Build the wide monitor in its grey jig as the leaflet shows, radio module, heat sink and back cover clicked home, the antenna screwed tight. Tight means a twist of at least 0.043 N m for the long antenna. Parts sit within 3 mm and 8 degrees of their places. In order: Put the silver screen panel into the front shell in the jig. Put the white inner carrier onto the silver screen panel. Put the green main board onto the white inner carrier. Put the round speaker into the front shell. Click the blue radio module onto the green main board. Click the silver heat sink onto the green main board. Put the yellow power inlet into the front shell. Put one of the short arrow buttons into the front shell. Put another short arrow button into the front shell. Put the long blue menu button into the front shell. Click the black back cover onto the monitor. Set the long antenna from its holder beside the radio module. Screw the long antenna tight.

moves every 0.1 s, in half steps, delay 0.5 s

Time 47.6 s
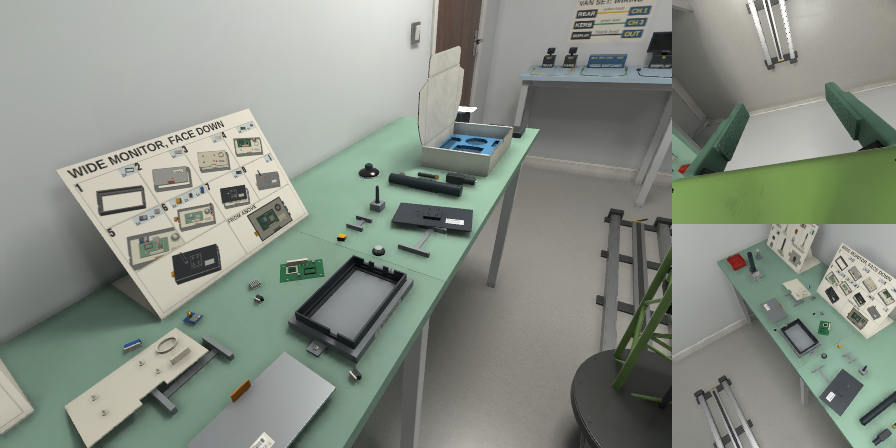C532 R606545197500600500582500442104e654413276

hold
B500500497
B502500490
B504500481
B505500470
B507500461
B508501452
B510501444
B512501437
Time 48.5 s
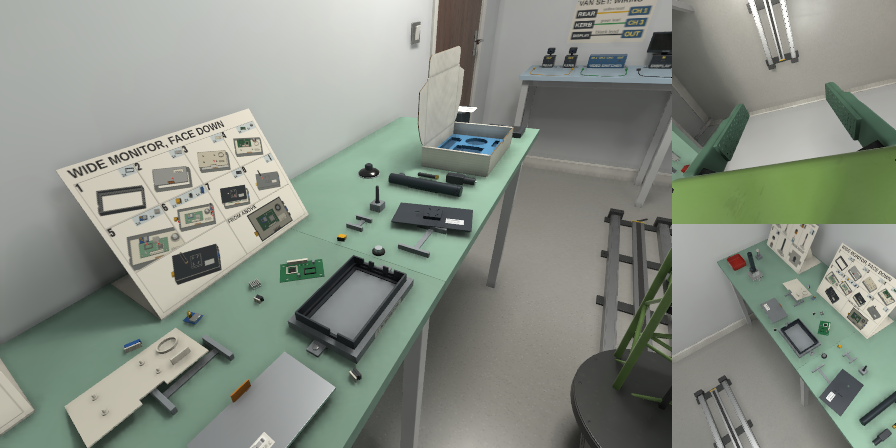C532 R599546200500600500579500439104e651413277

B513502431
B514503426
B514504422
B514505419
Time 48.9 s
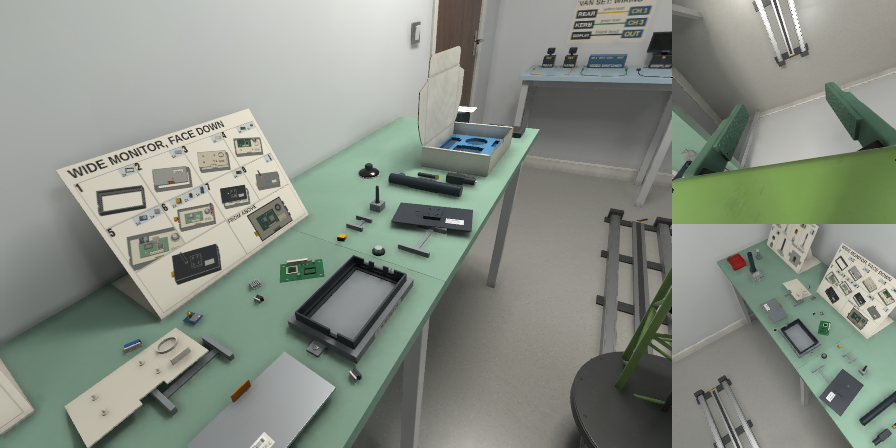C532 R573545215500600500570500428104e637413283

B515506417
B515507417
B514507418
B512508421
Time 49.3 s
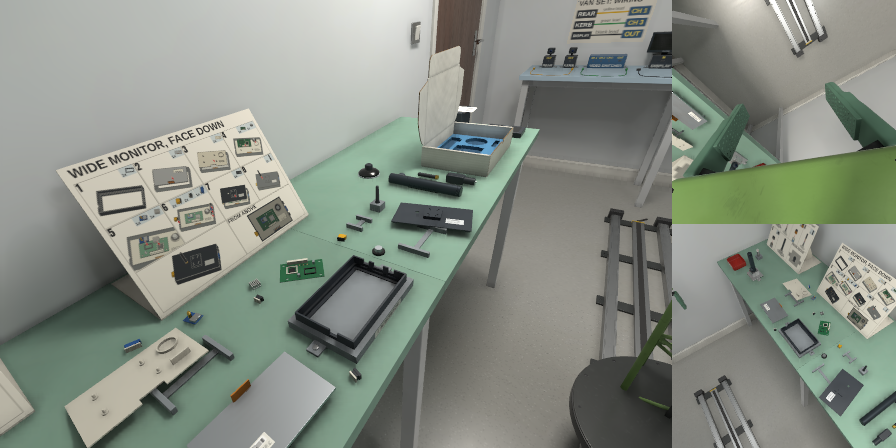C532 R543546240500600500554500416104e617413296

B511509425
B511508429
B509508435
B507508441
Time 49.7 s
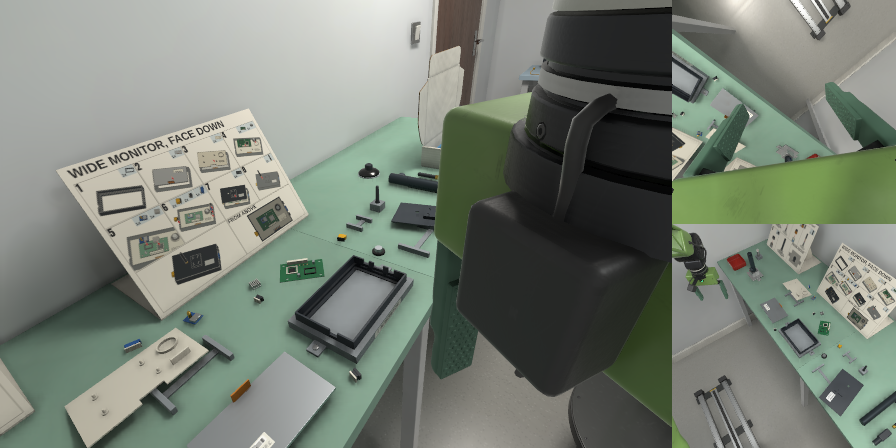C532 R515546278500600500532500405104e600413314

B506506449
B505505458
B503505467
B502504477
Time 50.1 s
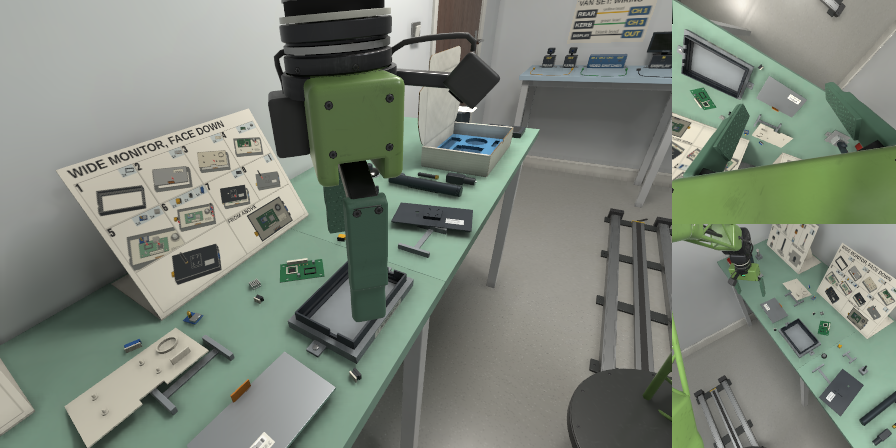C532 R499546315500600500511500401104e590413332

B502502486
hold
hold
hold
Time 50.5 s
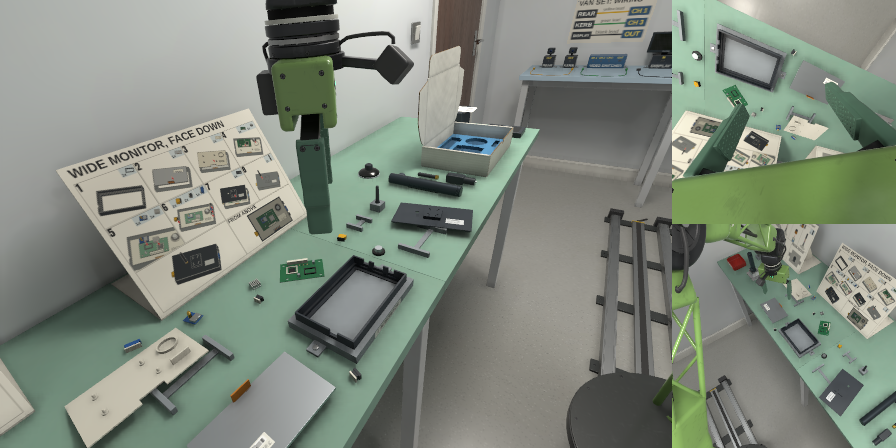C532 R494545340500600500498500400104e587413343

hold
R496504496500502500460
R489510491500506500460
R472528481500516500460
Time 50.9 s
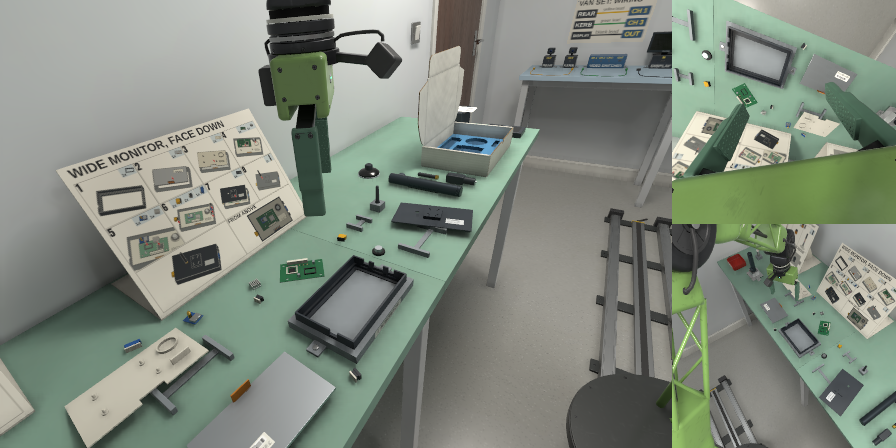C532 R494546343500600500496500400104e586413346

R454546466500528500460
R430564447500538500465
R413574434500546500500
R407580429500550500500
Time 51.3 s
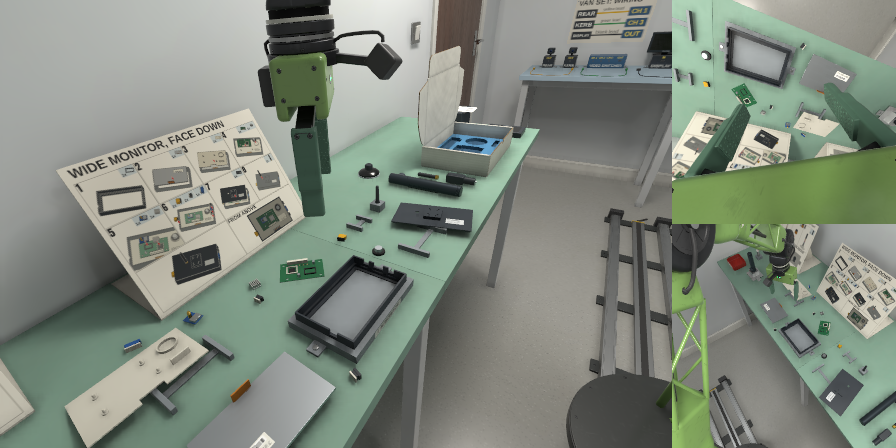C532 R492547341500600500493500400083e585414345

R411580432500550502500
R426580443500542502500
R444580459500532502500
R468580477498520502500
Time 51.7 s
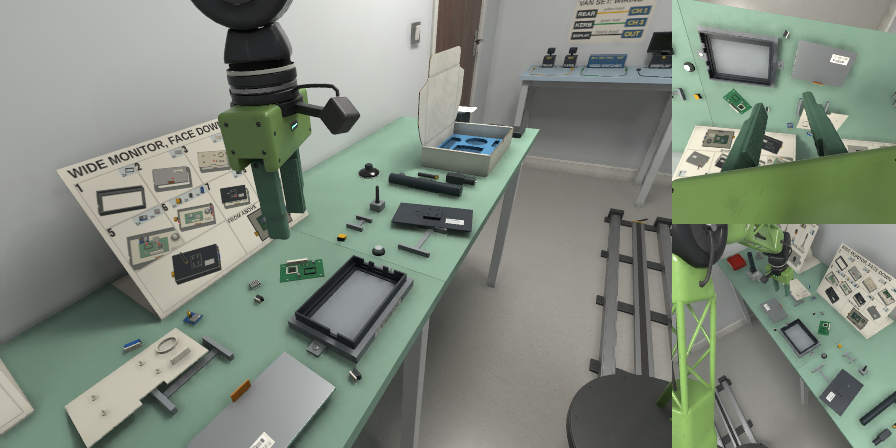C532 R476561330501600500464500407041e570426339

R485578489498510502500
R496578496
R500576498
R500566500
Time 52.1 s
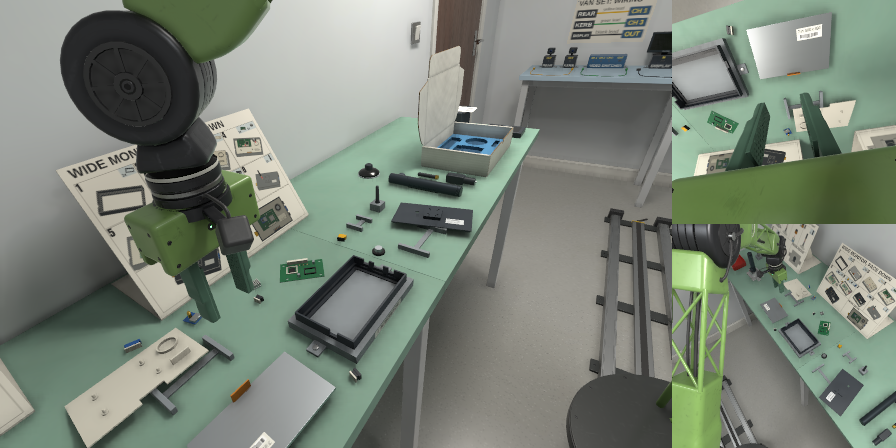C532 R462578319501600501439501421041e554442332

R500554502
R500536500
R500518500
hold
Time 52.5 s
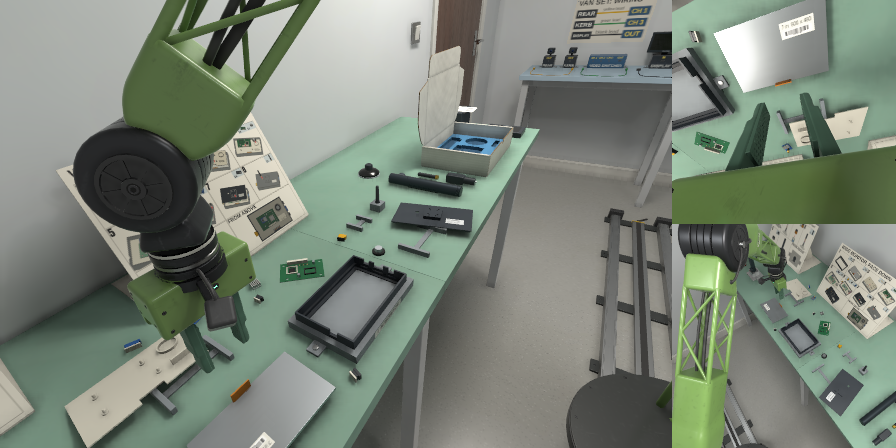C532 R461595318500600500437500422041e546452330

hold
hold
hold
hold
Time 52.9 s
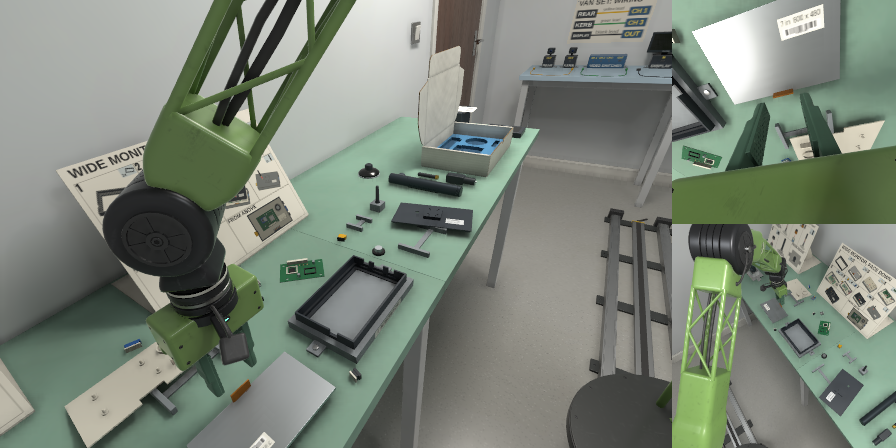C532 R461601318500600500437500422041e542456330

R508508497
R513516493
R509530493
R502540498
R500538500
R500522500500500500480
R500508500
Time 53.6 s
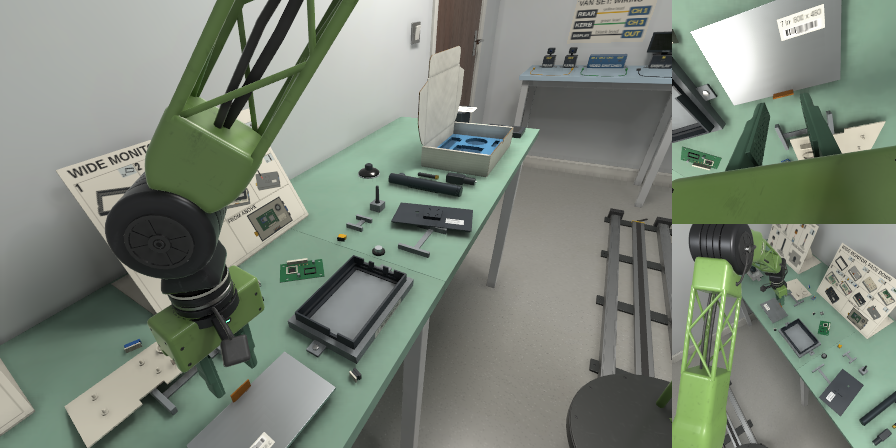C532 R462602318500600500437500422041e542457329

hold
hold
hold
hold
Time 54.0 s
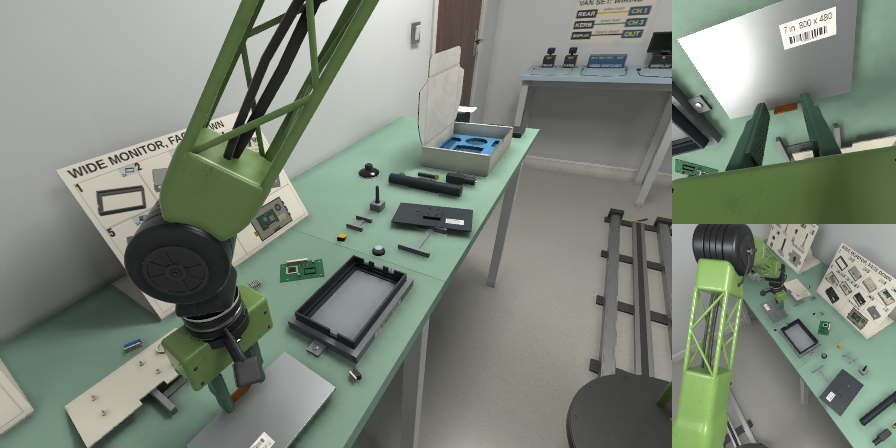C532 R463610317500600500437500422037e540461328

hold
hold
R500492500
R502480500500498500500
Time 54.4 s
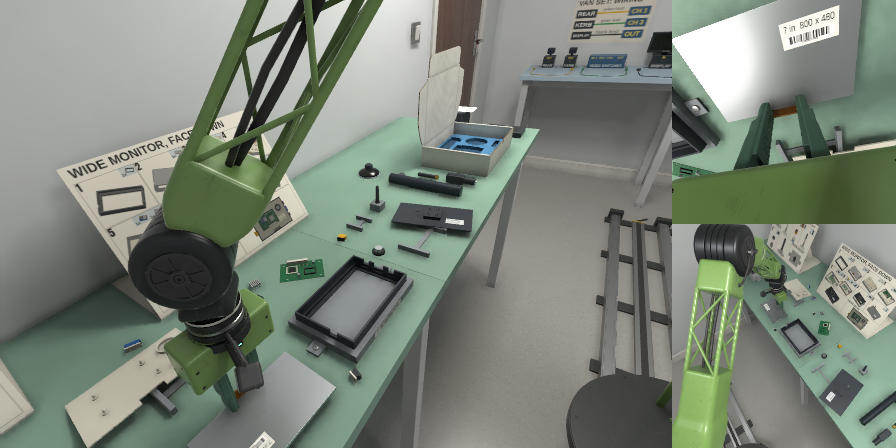C532 R463610317500600500437500422029e540461328

R506464503500488500500
R511456509500474500500
R522468518500454498500
R531484525500436498500
R537496530500426500500
R541498532500424500500
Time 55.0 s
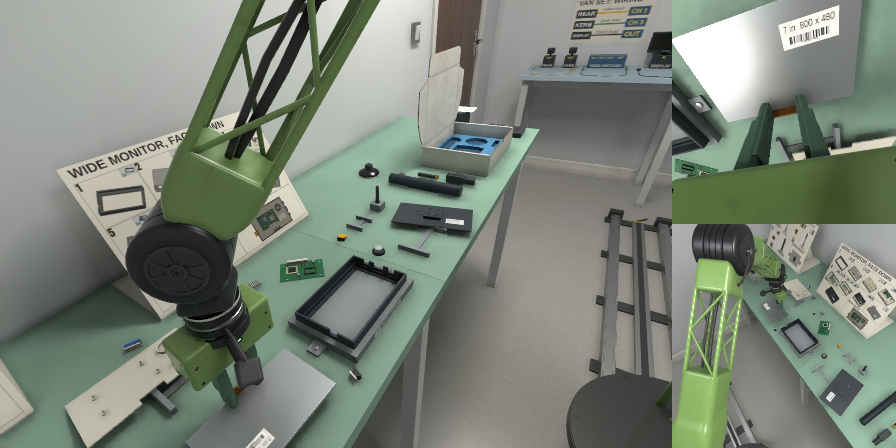C532 R463606318500600500440500420029e542458329

R541498532500422500500
R539500532500422498500
R541500532500422498500
R541498532500422500500
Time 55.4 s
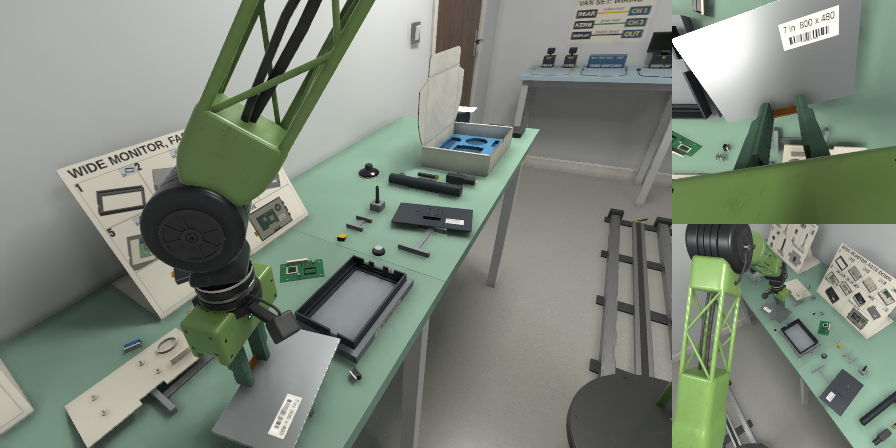C532 R469602322500600500479500402029e546452332

R541500532500422500500
R541500532502422500500
R541500532502422500500
R541498532500422500500
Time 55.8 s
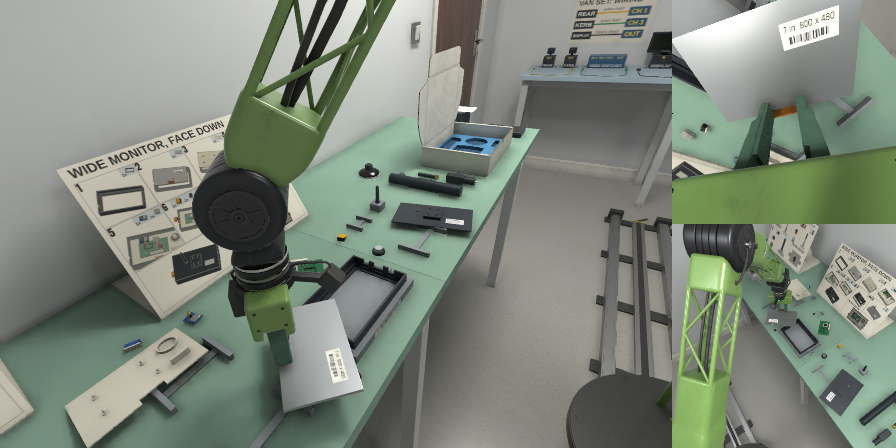C532 R478602329500600500536500407029e549447336

R541498532500424498500
R539500532500424498500
R539500532500422500500
R542500534500422500500
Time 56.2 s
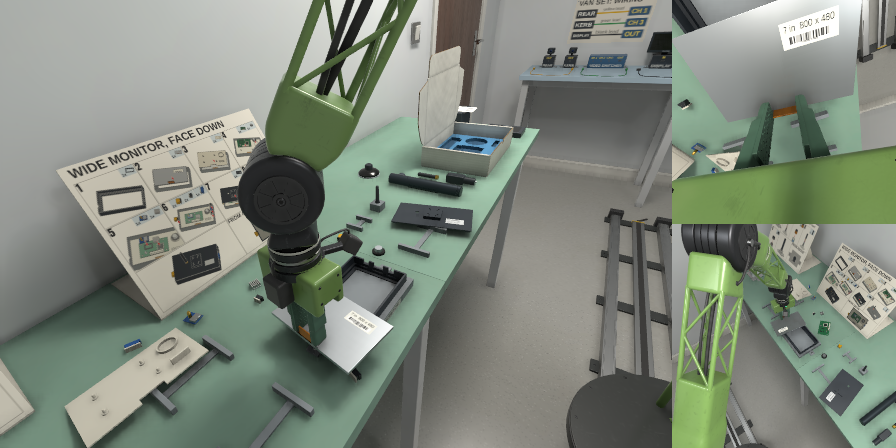C532 R487602336499600500581500442029e552443340

R541498532502422500500
R541498530502422500500
R539500530502422500500
R537500530500426498500
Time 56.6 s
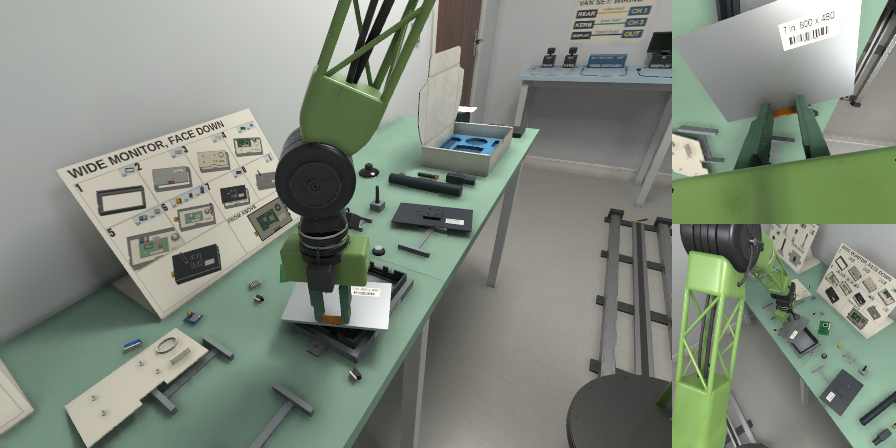C532 R495602343500600499600500495029e555439345

R533498527500434498500
R526500520500448500500
R515504513500466500500
R507508507500482500500
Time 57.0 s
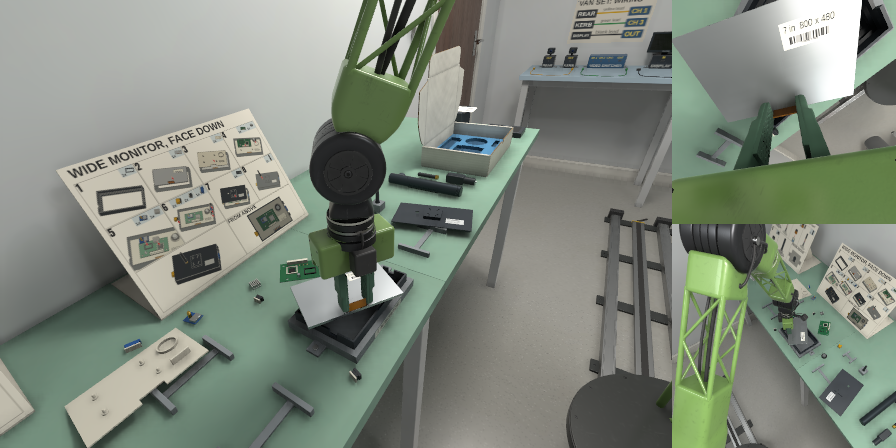C532 R504602350500600500586500551029e558436349

R502510504
R502508500
hold
hold
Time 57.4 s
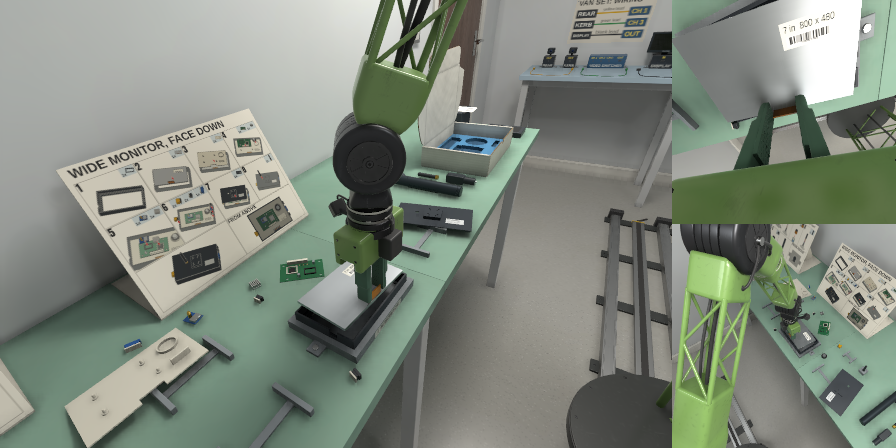C532 R510602354500600500559500581029e560435352

hold
hold
hold
hold
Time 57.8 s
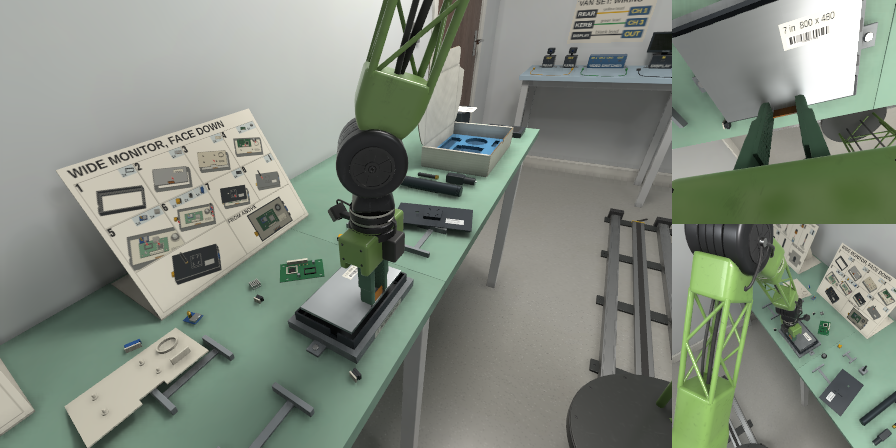C532 R510604354500600500558500582029e559436353

R498504502502500502500
R498510502
R498516502502498504500
R498518502
R500516500502500502500
R500512500
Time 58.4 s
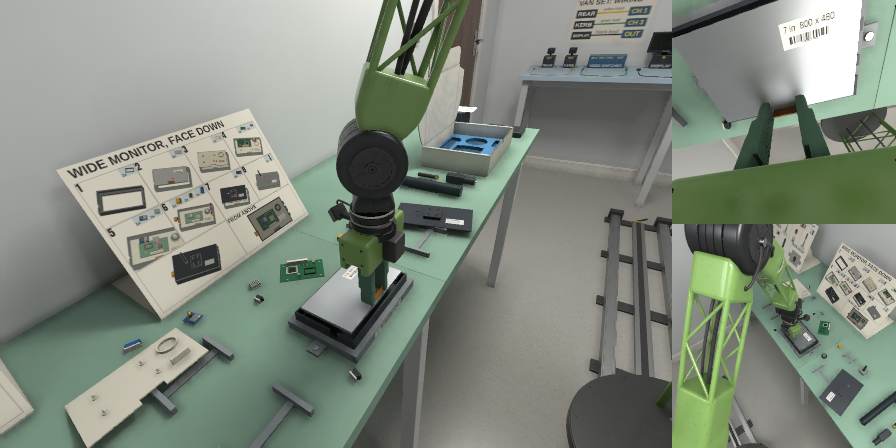C532 R510604355500600500558500581029e559436353

R500510500
R500508500
R500506500
R502502500
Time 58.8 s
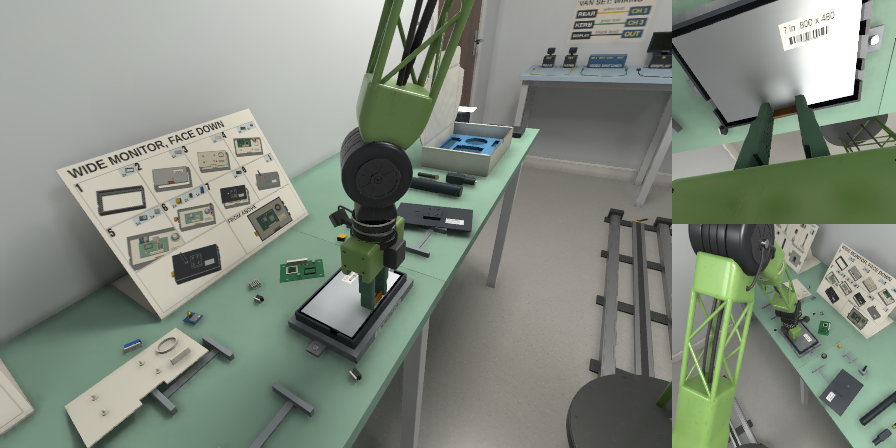C532 R510607355498600502557500582029e557438352

R502502500498500498500
R502504500
R500504500498500498500
hold
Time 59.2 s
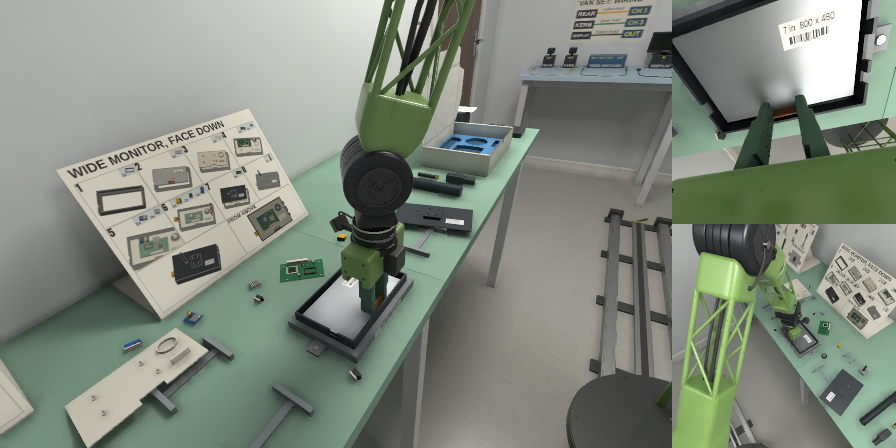C532 R510609355498600502557499582029e555439352

R498502500500500498500
hold
hold
hold
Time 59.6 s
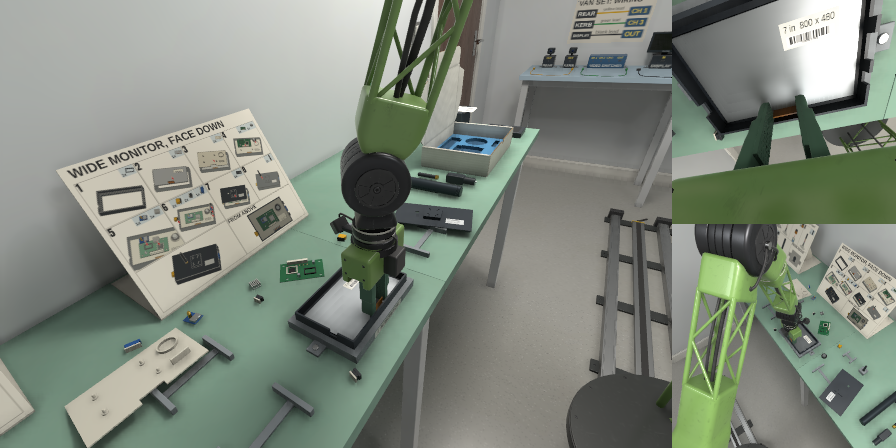C532 R510610355500600500558500582029e555440353

R500500500500500500510
R500500500500500500507
hold
hold
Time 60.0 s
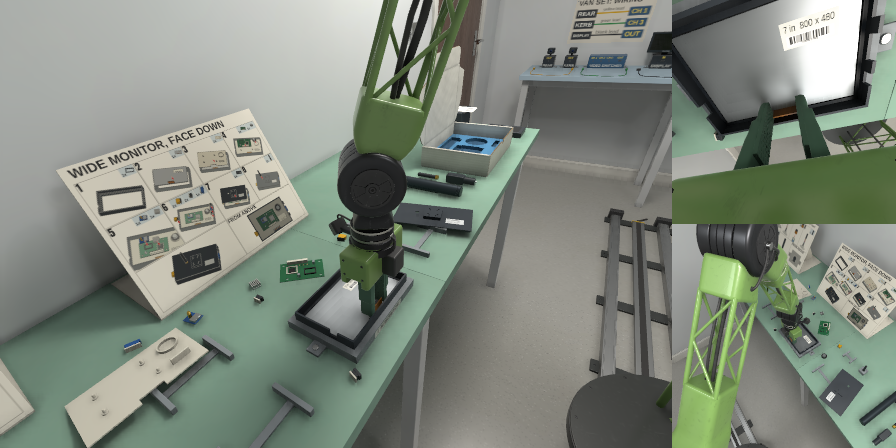C532 R510610355500600500557500582029e554440353

hold
hold
R500490500
R500478500500502500500
R492464499500506500500
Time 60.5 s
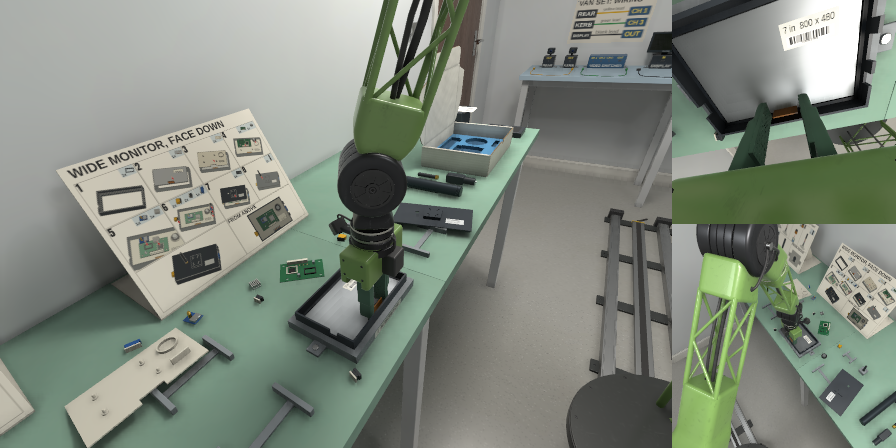C532 R510610355500600500557500582036e554440353

R479458494502514498478
R452470487504532498500
R426486479504548498500
R399500472504562496500
R382500467503570494500
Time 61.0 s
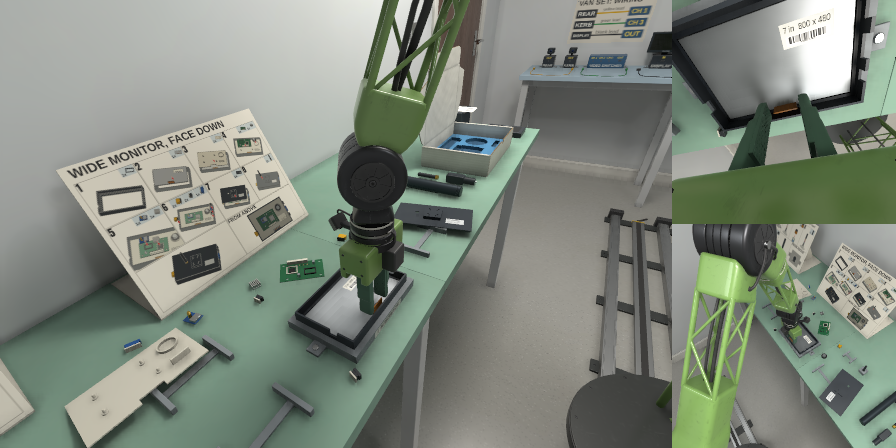C532 R509606355500600500559500581036e557437353

R374500464503574494500
R372502464503576494500
R371502460501576494500
R371502460499576494500
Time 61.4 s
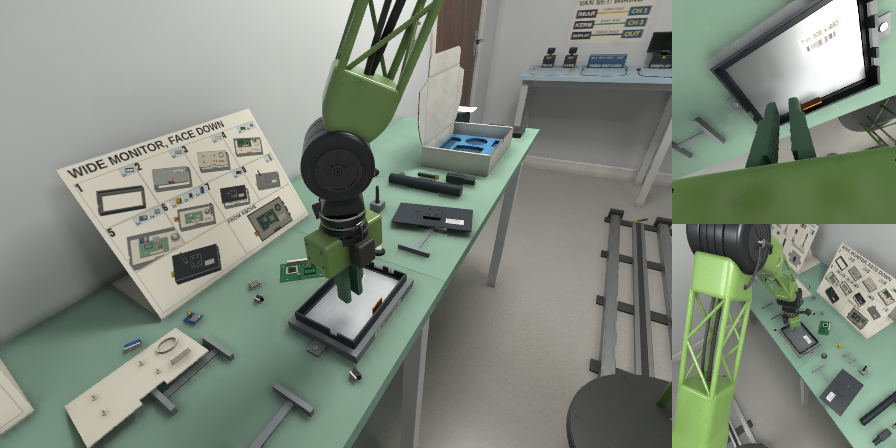C532 R491602350504600502586495552014e554441349

R371500460499576494500
R376502462499574494500
R392504466498566496500
R413502474498554498500
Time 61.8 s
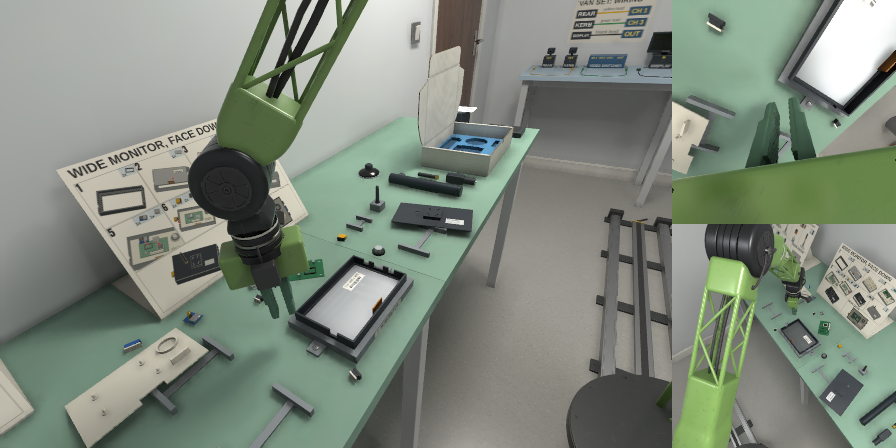C532 R464602342511599500599489498014e542456345

R444504483498538498500
R469510489498520500500
R487510495498508502500
R496508498
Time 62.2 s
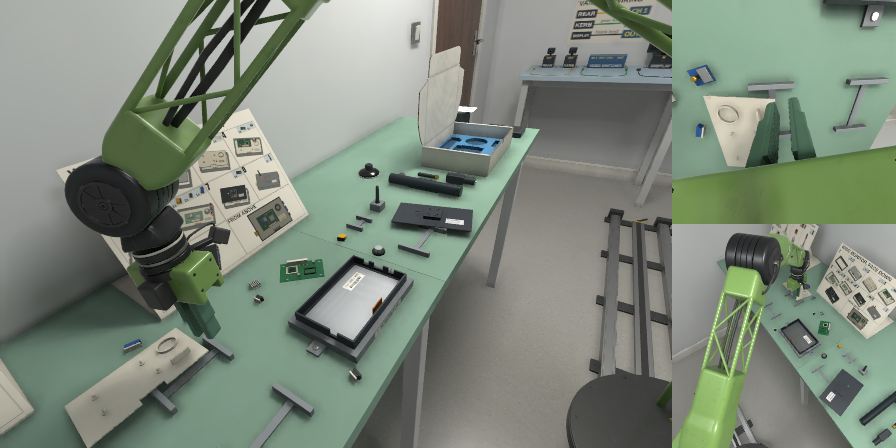C532 R442602335514599494588485454014e530475342

R500508502
R500502502500500500500
hold
R500500500
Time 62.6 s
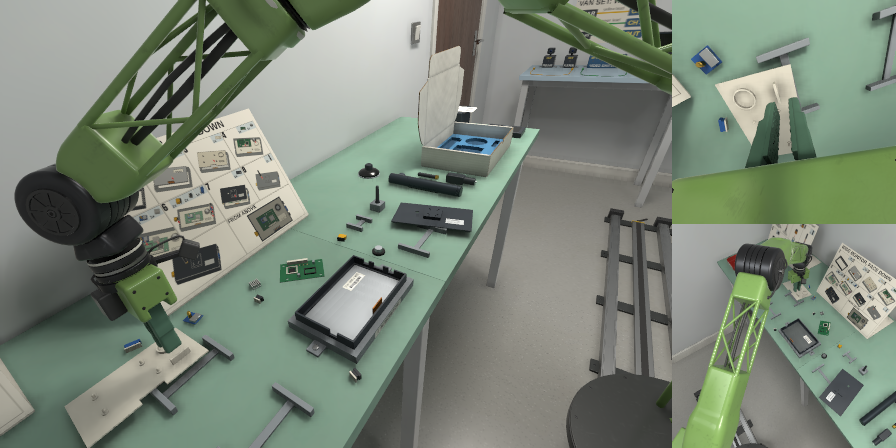C532 R434603332513599491577484439014e526483342

hold
hold
R505506506498500500500
R507514511
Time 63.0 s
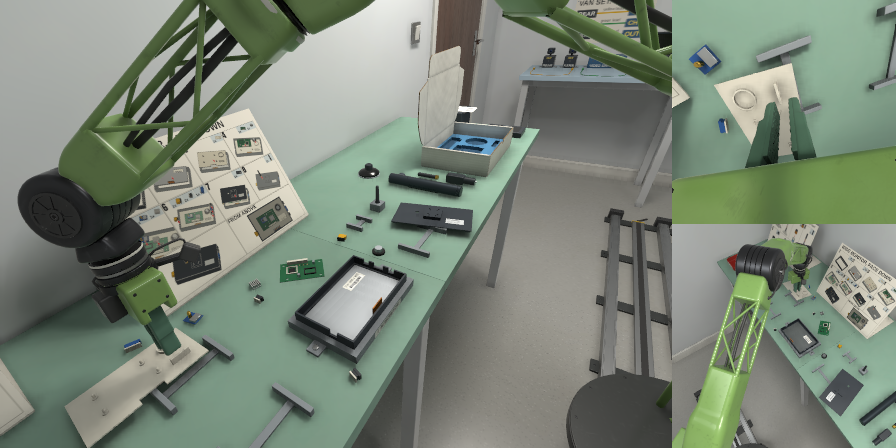C532 R434604332513599491577484439014e525483342

R507528511498500500500
R502536504
R500532500
R500520500500500500486
hold
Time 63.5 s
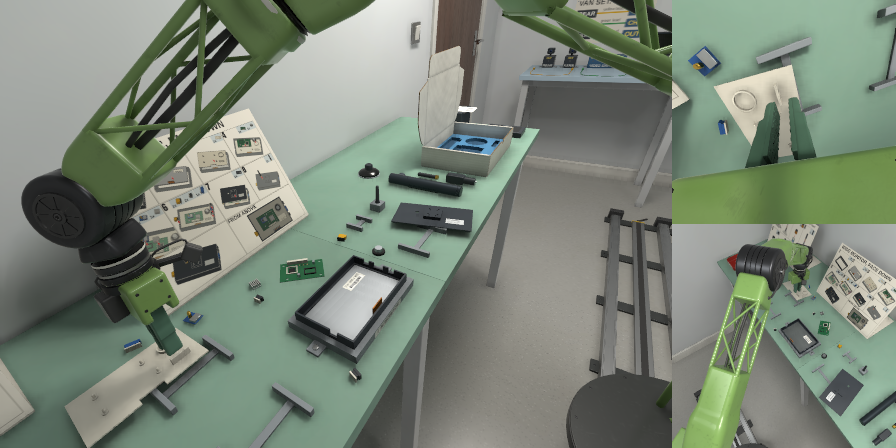C532 R434605333513599490577484439014e525483343

hold
hold
hold
hold
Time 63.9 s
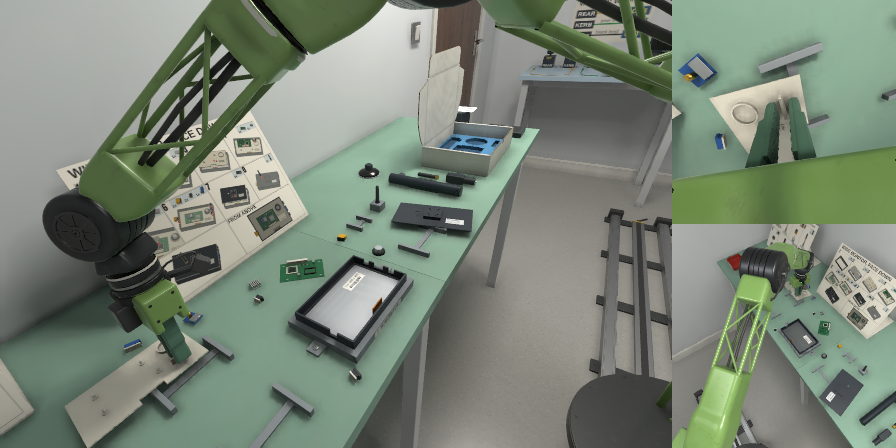C532 R435611334513599489577483439012e524486344

R500500500
hold
hold
R500490500
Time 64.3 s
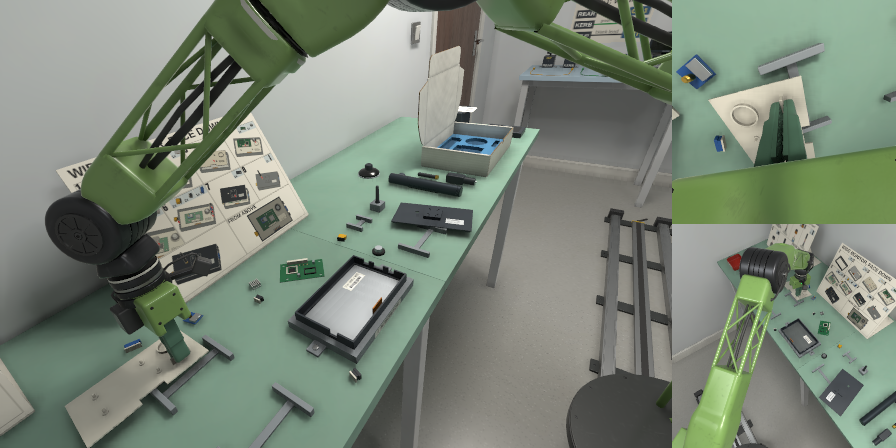C532 R435611334513599489577483439003e524486344

R502478502
R511458505
R525450510500500502500
R552460521502498504500
R580482534504498504500
R605494546504498504500
R622496552504498504500
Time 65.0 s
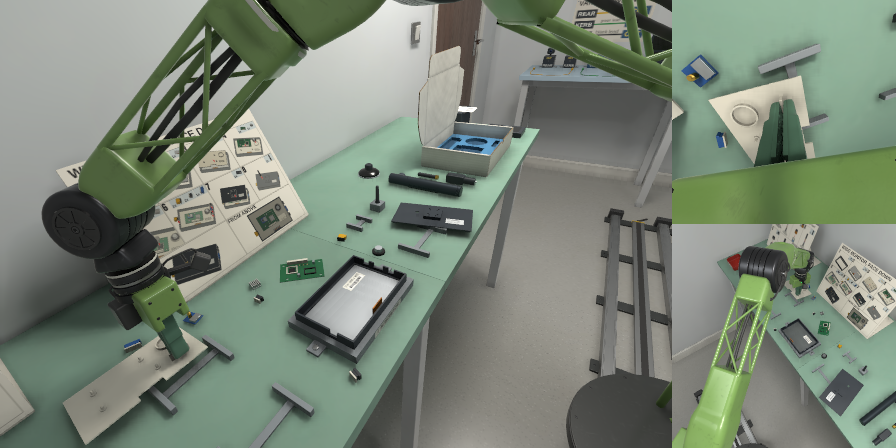C532 R436606335513599489577483439003e525483344

R630498555505498506500
R630500555505498506500
R630498553506498503500
R630498553506498503500
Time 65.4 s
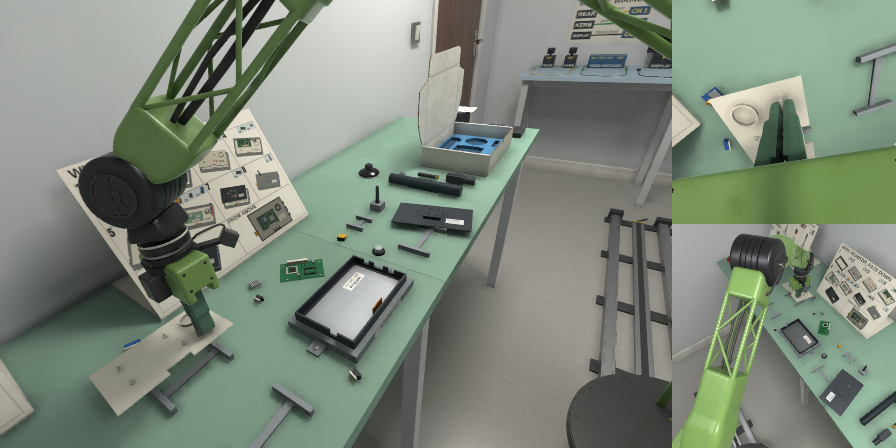C532 R455602342509599492579488440003e535466347

R630500555504496504500
R626500556504496504500
R613500549504498504500
R594500539504500504500
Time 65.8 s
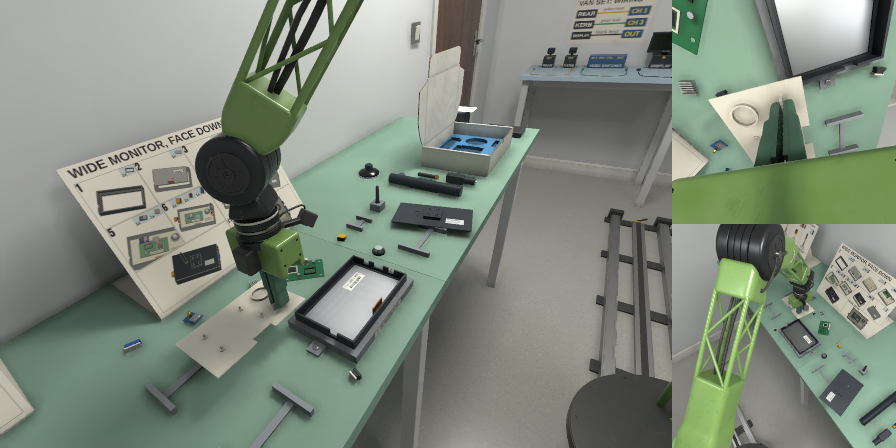C532 R479602353505600495580493440003e548448353

R565508528504500504500
R538516516
R515520507
R504514502
